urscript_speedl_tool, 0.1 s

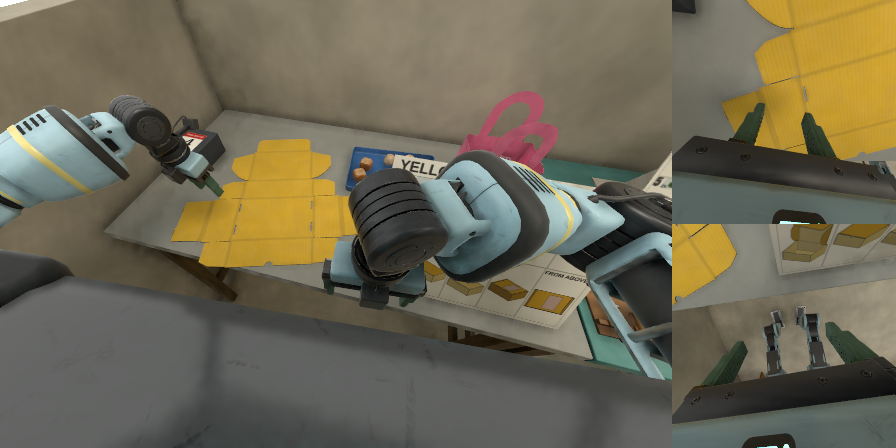R 52 372 115, 0 100 0, 99 0 -16, 110. L -336 437 414, 8 99 15, 90 -1 -43, 52. Base. Camera 532, 0 83 56, 100 0 0

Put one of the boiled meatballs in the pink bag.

speedl(in_tool([0.000, 0.000, 0.000, 0.00, 0.00, 0.00]), a=5) # right
rq_move(0) # right
speedl(in_tool([0.000, 0.000, 0.000, 0.00, 0.00, 0.00]), a=5) # left
rq_move(134) # left
set_base([0.049, -0.012, -0.56])
